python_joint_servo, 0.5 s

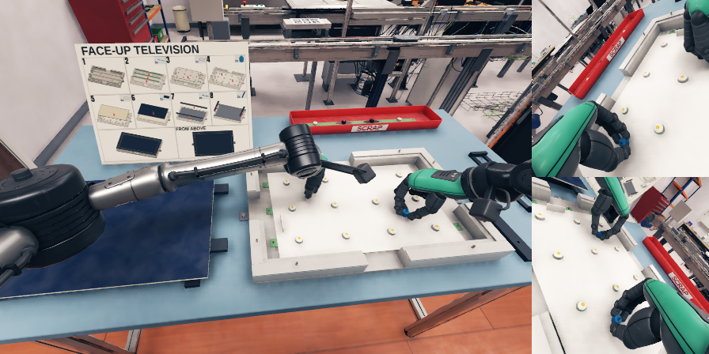R joints 72 100 -85 121 91 -35 -13, 405 -358 20, 0 0 -100, 87 50 0, 6, tips 15 36 124, 24 56 125, 5 57 125, -10 42 56, -22 42 51. L joints 77 7 -85 88 41 -69 55, 485 -158 20, -1 0 -100, -87 50 1, 6, tips 15 -36 124, 24 -57 125, 5 -58 125, -10 -43 56, -22 -42 51. Torso joints 259. Base. Head -6 40. Camera 132 -9 445, 69 -8 -72, -10 -99 1
right.servo_j([1.254, 1.742, -1.482, 2.111, 1.596, -0.613, -0.219])
right.gripper.move(0.006)
right.move_thumb(0.015, 0.036, 0.124)
right.move_index(0.024, 0.056, 0.125)
right.move_middle(0.005, 0.057, 0.125)
right.move_ring(-0.010, 0.042, 0.056)
right.move_little(-0.022, 0.042, 0.051)
left.servo_j([1.339, 0.118, -1.480, 1.535, 0.721, -1.203, 0.964])
left.gripper.move(0.006)
left.move_thumb(0.015, -0.036, 0.124)
left.move_index(0.024, -0.057, 0.125)
left.move_middle(0.005, -0.058, 0.125)
left.move_ring(-0.010, -0.043, 0.056)
left.move_little(-0.022, -0.042, 0.051)
torso.move(0.259)
base.move(0.000, 0.000, 0.000)
head.move(-0.106, 0.694)

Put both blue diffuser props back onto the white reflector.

right.servo_j([1.256, 1.744, -1.478, 2.112, 1.599, -0.618, -0.219])
right.gripper.move(0.024)
right.move_thumb(0.015, 0.026, 0.124)
right.move_index(0.024, 0.068, 0.125)
right.move_middle(0.005, 0.068, 0.126)
right.move_ring(-0.009, 0.039, 0.059)
right.move_little(-0.022, 0.041, 0.052)
left.servo_j([1.341, 0.118, -1.478, 1.536, 0.723, -1.205, 0.963])
left.gripper.move(0.024)
left.move_thumb(0.015, -0.026, 0.124)
left.move_index(0.024, -0.068, 0.125)
left.move_middle(0.005, -0.069, 0.125)
left.move_ring(-0.010, -0.043, 0.059)
left.move_little(-0.021, -0.041, 0.051)
head.move(-0.104, 0.691)
